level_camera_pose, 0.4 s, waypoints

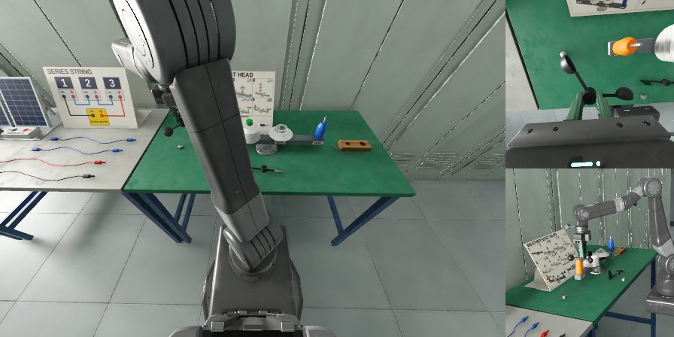R -267 368 552, 0 100 -1, 100 0 0, 23. Base. Head 0 50. Camera 588, 0 77 64, 100 0 0
R433592388500600499600500500023 B500500500 E500500

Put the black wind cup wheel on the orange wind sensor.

R450583401500600499600500506000
